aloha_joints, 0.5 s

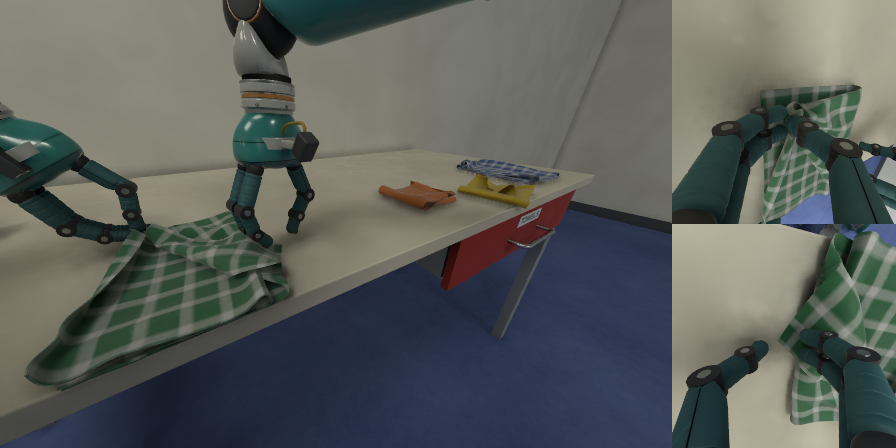R joints 112 24 -85 80 -85 77 123, 476 83 831, -4 4 -100, -71 70 6, 31, tips 0 -25 146, 12 24 147, -12 24 147. L joints 79 97 -75 116 -76 41 -29, 474 297 833, 25 -40 -88, 45 -76 48, 0, tips 0 11 146, 12 -5 147, -12 -3 147. Torso joints 414. Base. Head 0 26. Camera 192 0 975, 90 0 -44, 0 -100 0
[1.386, 1.697, -1.310, 2.018, -1.325, 0.707, -0.498, 0.00, 0.000, 0.011, 0.146, 0.012, -0.005, 0.147, -0.012, -0.003, 0.147, 1.957, 0.425, -1.485, 1.391, -1.480, 1.351, 2.150, 0.25, 0.000, -0.025, 0.146, 0.012, 0.024, 0.147, -0.012, 0.024, 0.147, 0.414, 0.000, 0.000, 0.000, 0.000, 0.451]

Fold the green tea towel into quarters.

[1.386, 1.697, -1.310, 2.018, -1.325, 0.707, -0.498, 0.00, 0.000, -0.002, 0.141, 0.012, 0.003, 0.143, -0.012, 0.007, 0.143, 1.934, 0.416, -1.487, 1.380, -1.485, 1.330, 2.131, 0.25, 0.000, -0.025, 0.146, 0.012, 0.024, 0.147, -0.012, 0.024, 0.147, 0.414, 0.000, 0.000, 0.000, 0.000, 0.451]
